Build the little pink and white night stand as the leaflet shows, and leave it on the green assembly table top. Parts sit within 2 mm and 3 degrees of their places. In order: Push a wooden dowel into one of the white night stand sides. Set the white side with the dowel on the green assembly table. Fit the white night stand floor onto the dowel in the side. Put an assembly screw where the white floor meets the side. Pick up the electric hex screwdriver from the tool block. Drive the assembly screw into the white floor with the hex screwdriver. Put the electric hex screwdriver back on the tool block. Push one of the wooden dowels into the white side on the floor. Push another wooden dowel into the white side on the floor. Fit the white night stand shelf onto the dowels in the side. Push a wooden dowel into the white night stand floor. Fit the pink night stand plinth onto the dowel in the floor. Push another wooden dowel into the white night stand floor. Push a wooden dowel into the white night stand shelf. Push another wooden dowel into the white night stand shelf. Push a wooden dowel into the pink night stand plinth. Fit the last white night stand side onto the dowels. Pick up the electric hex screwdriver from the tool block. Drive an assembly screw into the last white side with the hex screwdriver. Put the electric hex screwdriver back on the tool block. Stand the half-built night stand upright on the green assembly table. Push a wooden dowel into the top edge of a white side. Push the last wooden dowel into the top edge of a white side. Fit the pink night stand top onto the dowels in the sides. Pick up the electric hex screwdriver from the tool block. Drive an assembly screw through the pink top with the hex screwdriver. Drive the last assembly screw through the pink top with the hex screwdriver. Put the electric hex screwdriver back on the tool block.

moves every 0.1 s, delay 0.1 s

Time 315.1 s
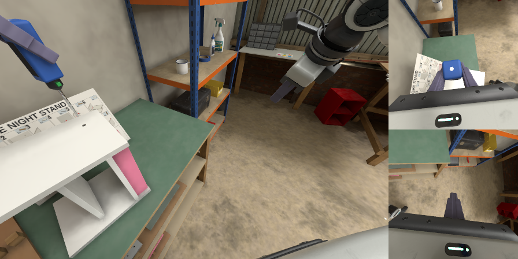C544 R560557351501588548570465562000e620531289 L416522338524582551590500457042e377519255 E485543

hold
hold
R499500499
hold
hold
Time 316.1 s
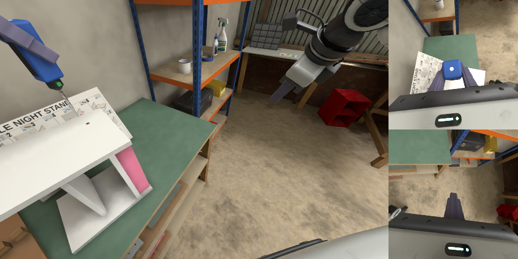C544 R560557351501588548570465562000e619531289 L416522338524582551590500457042e377519254 E485543

R498499499 B483499553
B480499563
L500499498 B478499569
R500499500 B477498571
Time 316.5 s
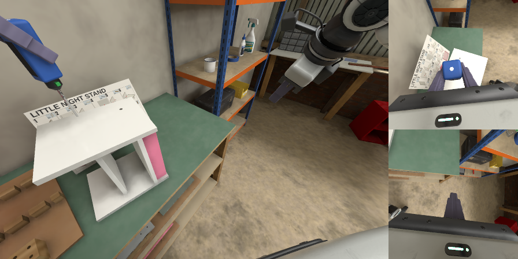C544 R560557351501588548570465562000e621531287 L416522338524582552590500457042e378519259 E485543

B478498571
B479498568
B481499562
B483499553
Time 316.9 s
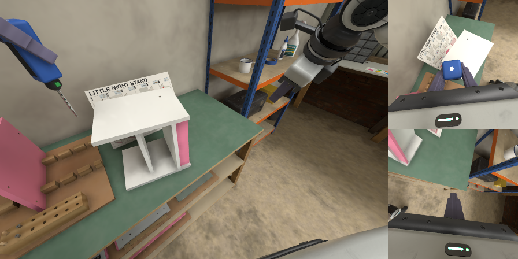C544 R560556352501588548570465562000e619531290 L416522337524582552590500457042e377519254 E485543

R501500499 B487500541
L501499501 B492500527
L502500502 B496500513
R502501501 L502500502
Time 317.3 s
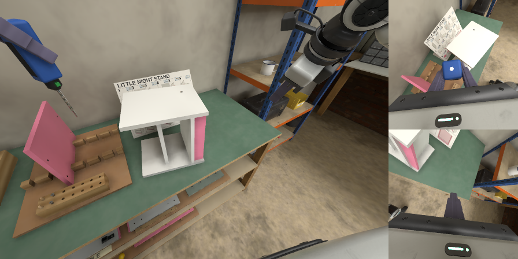C544 R560556351502588548570465562000e619531289 L416522338524582552590500457042e377519255 E485543

hold
hold
hold
L482511492500497500500
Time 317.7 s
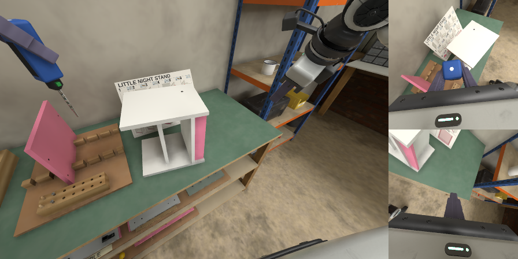C544 R560556351501588548570465562000e620531289 L416522338524582551590500457042e377519255 E485543

L464522484500494500500
L455527480500493500500
L456527480500492500500
L458527481499492500500
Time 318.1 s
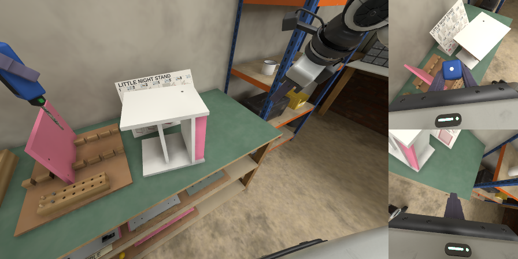C544 R560556351501588548570465562000e620531289 L399533330518582554594501467042e368528241 E485543

L458526481499492500500
L457525481500492500500
L456525482500492500500
L455525484500491500500
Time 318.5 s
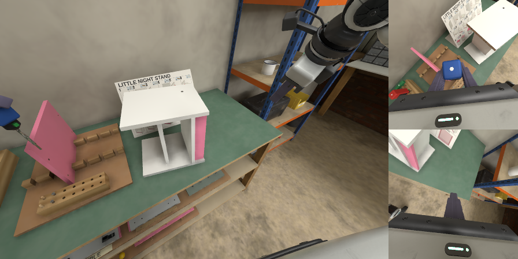C544 R560556351501588548570465562000e620531289 L377546322511582556598500480042e364533224 E485543

L454524485499489500500
L453523486499488500500
L452522487500488500500
L451521488500487501500
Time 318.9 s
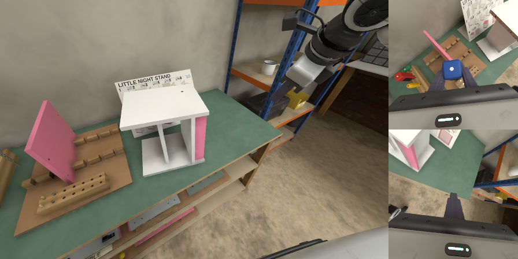C544 R560556351501588548570465562000e620531289 L359556317503582557600500496042e363535212 E485543

L451520489500487501500
L451520490500486500500
L450520490500485500500
L449519490499485500500
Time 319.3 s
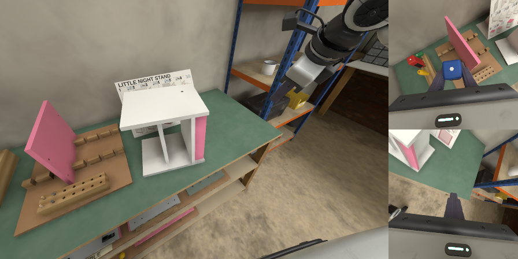C544 R560556351501588548570465562000e620531289 L334566311489582556598500520042e363535206 E485543

L450519490499486500500
L451520490500486501500e499500501
L450520490500485501500e499500502
L450519490500485500500
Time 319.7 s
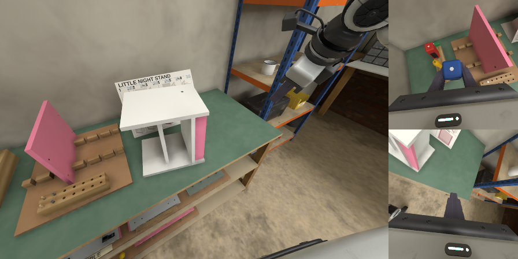C544 R560557351501588548570465562000e620531289 L315575308479583552593500538042e363536207 E485543

L455520491500487500500
L470521494500491501500
L486519497
L496511500500499500500
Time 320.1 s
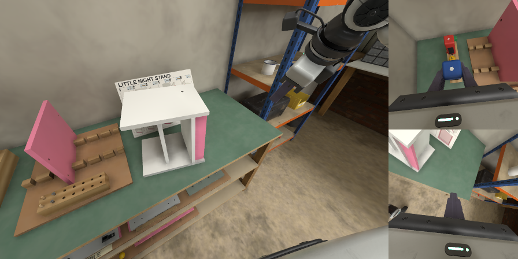C544 R560556351501588548570465562000e620531289 L301584305472582549587500550042e363538211 E485543

L500504500500499500500
hold
L501499500
hold
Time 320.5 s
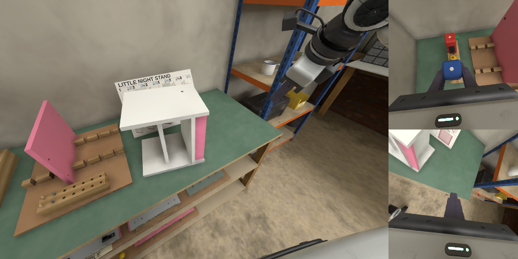C544 R560556351501588548570465562000e620531289 L300585305471582549586500551042e363538211 E485543

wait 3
L501498500
hold
L501498500
hold
hold
L500501500
L500504500499500499500
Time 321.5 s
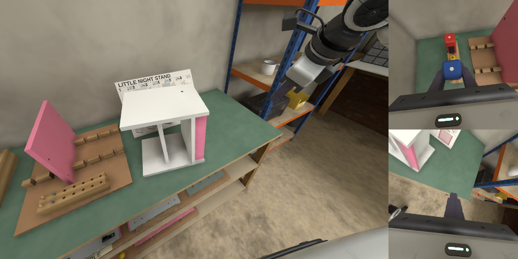C544 R560556351501588548570465562000e620531289 L301585305471582549586500551042e363538211 E485543

L501507500
L501508500
L500509499
L500508499
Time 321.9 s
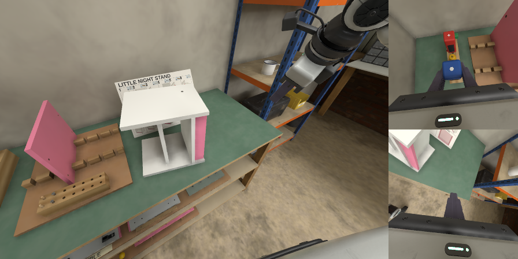C544 R560556351501588548570465562000e620531289 L301589305472583548586500551042e363539211 E485543

L500505499
hold
hold
R485482497505502500536 L501517500
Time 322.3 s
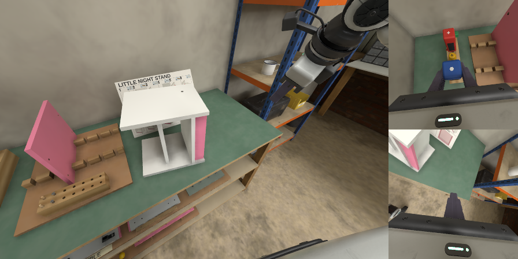C544 R560556351501588548570465562000e620531289 L301591305472583548586500551042e363539211 E485543

R470463495509503500500 L501535500
R463456494510503500500e472474527 L500533499
R461458494510503500500e474463519 L500535498498500499533
R459461492510501499500e471461517 L500513501499500499500
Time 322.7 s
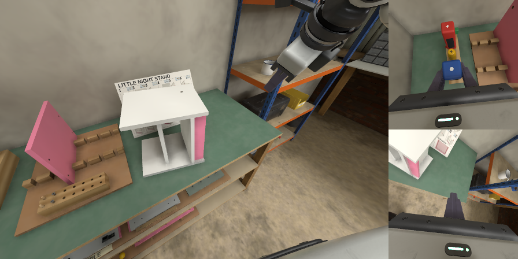C544 R548542349503581559573458554004e609520299 L301602305471583549586500551042e363542211 E485543

R460466489510498498500e466467518
R455475488510494496500
R449483487509490494500
R448492485507487492500
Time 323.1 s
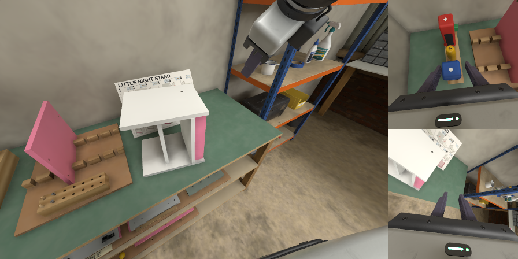C544 R528528344504571570568446551036e592508307 L301604305472583548586500551075e363542211 E485543

R450499484506485491500
R452504484505484491500
R453506484505484491500e465488506 L501497498
R453507484505484491500 L506483490
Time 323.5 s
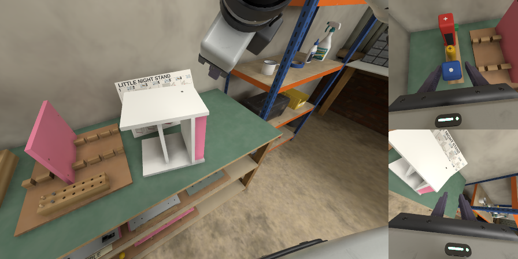C544 R504529337496564577544432559036e575502312 L301603305472583548586500551075e363542211 E485543

R454507483505483491500 L511466481
R455508483505484491500 L513456478
R454511485506485491500 L514455481
R454516488509486491500 L523461488
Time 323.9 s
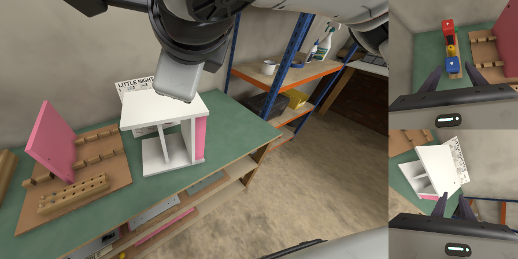C544 R483532330486558580519422560036e558499313 L306586297471583548586500551075e363535200 E485543

R455521490511487492500 L535468496499500499500
R460527493514489494500 L545475502498500499500
R465532497516491496500e461506495 L550481506
R471535500518494498500 L552484508498501499500
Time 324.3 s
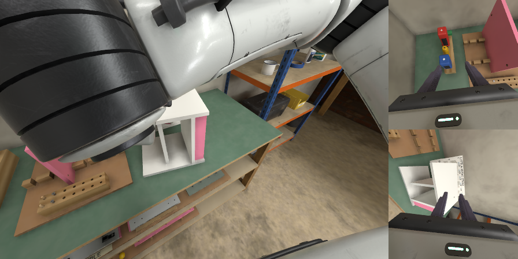C544 R465544327478542588502410544036e539501311 L324574296471584547586501551075e365532194 E485543

R476536503519496499500 L553485508498500498500
R478538504518497500500 L553485508498500498500
R480538505518497501500 L553485508
R481538505519498501500 L553484508498500499500
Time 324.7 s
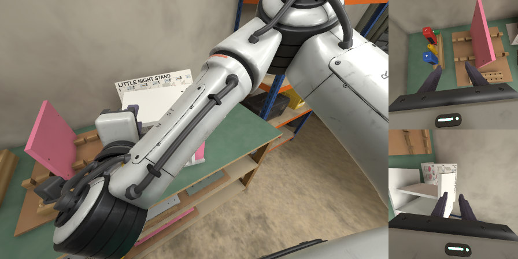C544 R456558328474519595500402520036e520510308 L344568299472585545586501551075e364533198 E485543

R485529503514498501500 L549485508498500498500
R493513501506499500500e488516496 L530491505e498501516
hold
R501500499
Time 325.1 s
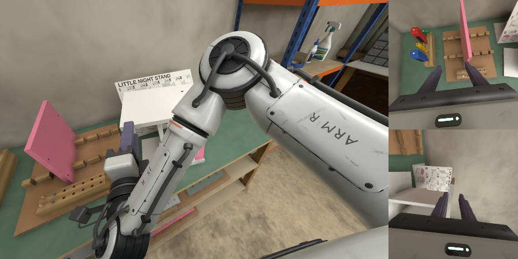C544 R451568329472503596500400503036e512518305 L361563302473586543586501551075e363534205 E485543

hold
hold
hold
R501500501
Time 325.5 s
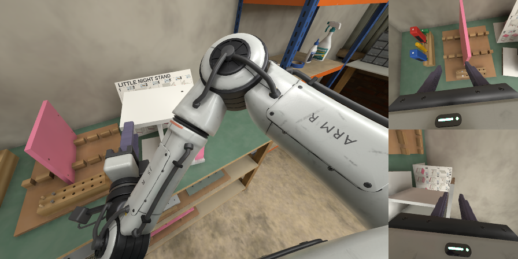C544 R451568329472503596500400503036e512518305 L360563302474586543586500551075e363534205 E485543

L500501501
hold
hold
hold
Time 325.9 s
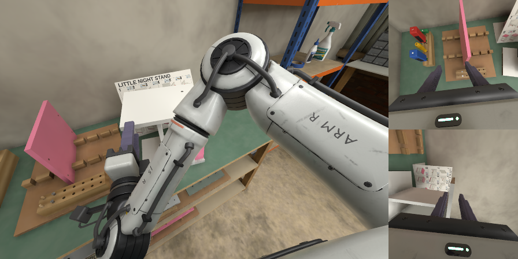C544 R452568329472503596500400503036e512518305 L360563302474586543586500551075e363534205 E485543

R496501508502499500510
R492503517503499500500
R491504523e505507505
R490503526502499500490e509513509
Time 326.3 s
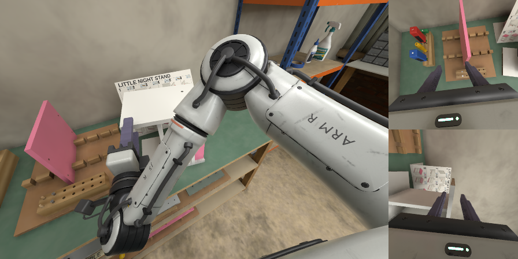C544 R449569335472501596500400501046e513520306 L361563302474586543586500551075e363534205 E485543

R490502531e515517513
R489502536e515516512
R488502538e514513510
R489500536e510511507
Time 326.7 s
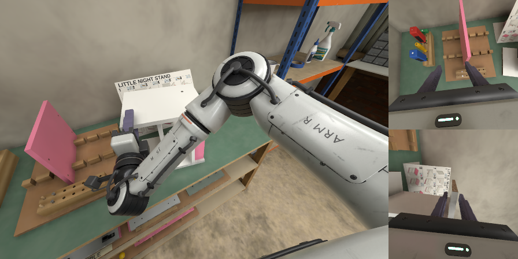C544 R444570350471499596500400499036e519527311 L361564302474586543586500551075e363534205 E485543

R492500525e506507504
R496500513
R498499505
hold
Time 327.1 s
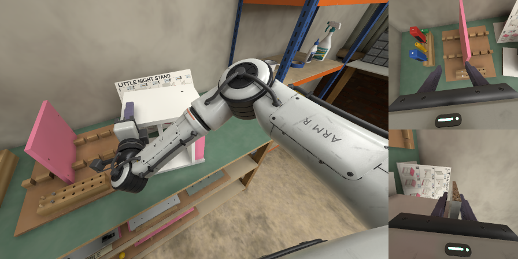C544 R442570358471499596500400499036e521528312 L360564302474586543586500551075e363534205 E485543

hold
R500500500500500500464
hold
hold
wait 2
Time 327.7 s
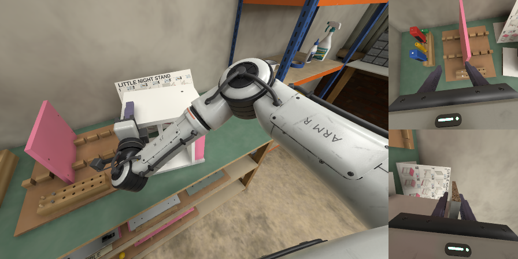C544 R442570358471500596500400500015e521528312 L361563302474586543586500551075e363534205 E485543

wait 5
R499499499
hold
hold
R499483496498499508500
R498467494496498516500
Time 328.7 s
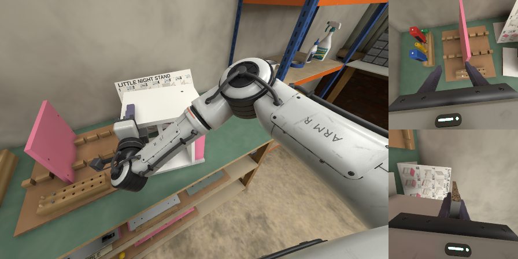C544 R442567357471500596505400502015e522527312 L361564302474586543586500551075e363534205 E485543

R492457492494497521500
R488461491493495521500e510487503
R489464494493494521500
R493469497493495520500
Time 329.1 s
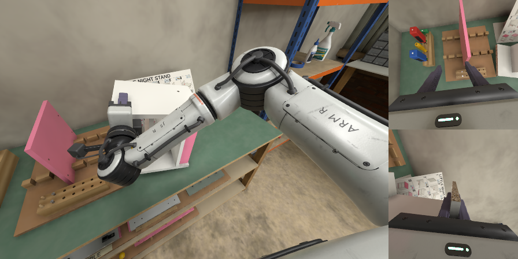C544 R439554355466500594530405510015e526523314 L361564302474586543586500551075e363534205 E485543

R501476502493496519500
R511481506493497518500
R524487511493498517500e533500510
R534491515493499515500e540502510
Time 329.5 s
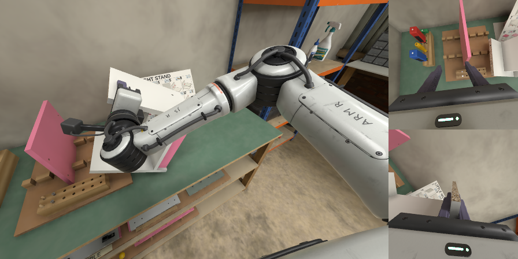C544 R443547357461500592554419523015e537524318 L361564302474586543586500551075e363534205 E485543

R540495518494500513500e543503508
R541497518495501512500e545505506
R540500517495501512500e544507503
R540502517495501511500e543507500
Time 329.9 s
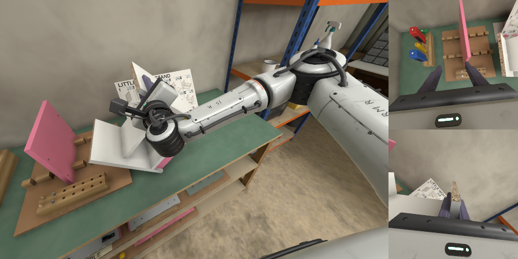C544 R461547365460499592569433530015e558527321 L361564302474586543586500551075e363534205 E485543

R540504516495502512500e541508497 Le500500500
R540506516494502512500e539510494
R539509516494502511500e539512492
R538511516494501511500e537512490
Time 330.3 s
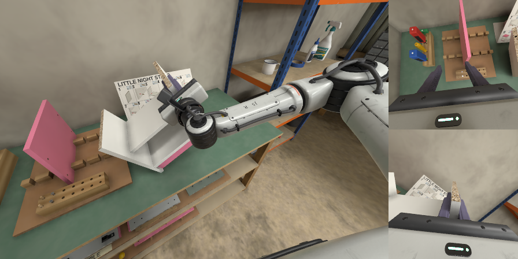C544 R478551372460499592579450534015e578531318 L361563302474586543586500551075e363534205 E485543

R538513515494501511500e535510487
R537515515494501511500e532509486
R536517514494501511500e530510485
R535519513494502511500e527511485
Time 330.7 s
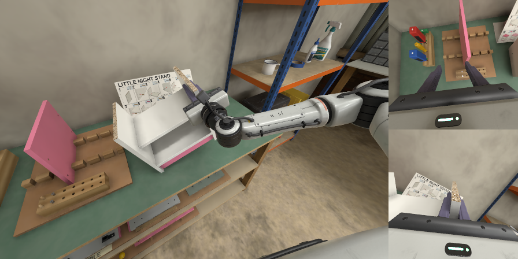C544 R495560379460499592587468538015e594538311 L361564302474586543586500551075e363534205 E485543

R534521513494502511500e524511485
R532522513494501511500e520512485
R531524513494501511500e517511486
R529525511494502510500e512510489
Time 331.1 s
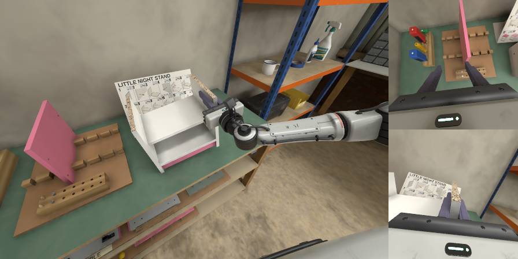C544 R509572385460499592591488540015e603544304 L361564302474586543586500551075e363534204 E485543

R521518507496502507500e507507493
R512511504497501504500e504503496
R507506503498501502500e501500499
R507506502498501501500
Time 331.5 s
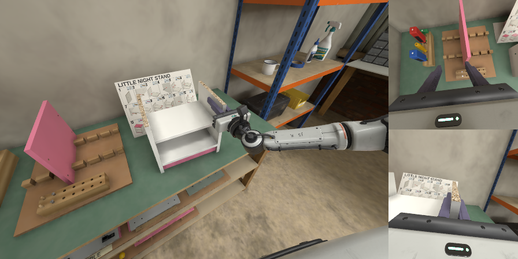C544 R516579388460499592592499540015e606547302 L360564302474586543586500551075e363534205 E485543

R504503501
R502501500499501499500
hold
hold
R502502500499501499521 L502520498498498499460
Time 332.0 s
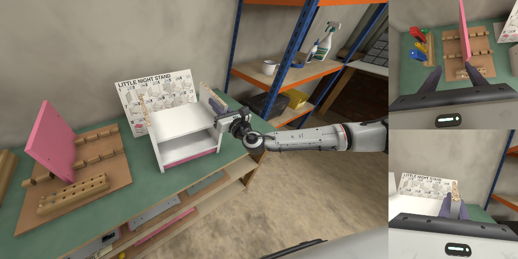C544 R517580389460499592592500540015e606547302 L361564302474586543586500551075e363534205 E485543

L505540496497495498460
L505548495497494497460
R500504499 L506547496497494497500
L505547496496494497500
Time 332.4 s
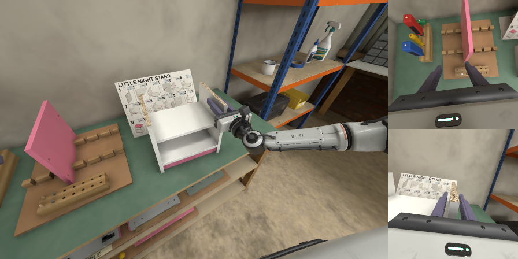C544 R517580389461499592592500539036e606547302 L362580300474589537582500557071e363536203 E485543

L506547496496494497462
L506547496496494497500
R500497499 L505546496496495497500
R499477500 L505546496497495497500
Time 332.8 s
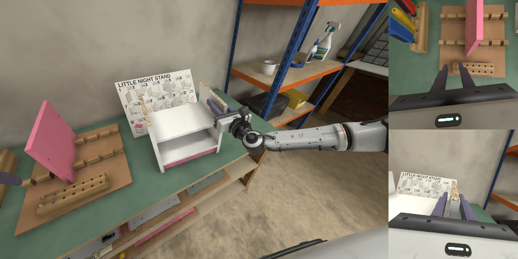C544 R517580389461500592592500539036e606547302 L365604298475593529576500565022e363539206 E485543

R501457499499500500500 L505543496497495497500
R508456495495501498500e514474490 L503535497498496498500
R514468490491502496500e516471487 L502525499
R519482485487504495500e518476484 L501512500
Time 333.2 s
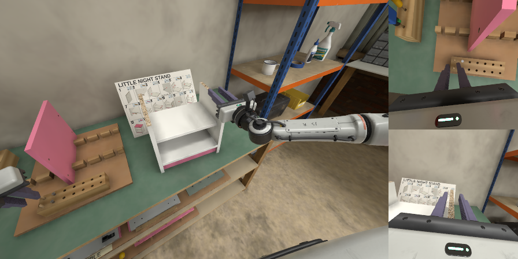C544 R519564387462506592593500538036e612537298 L366619297476594525572500569022e363543209 E485543

R523494481484504493500e517481481 Le500500500
R525498480483504493500e515482480 L500500500
R525499480482504493500
R525498480482505493500
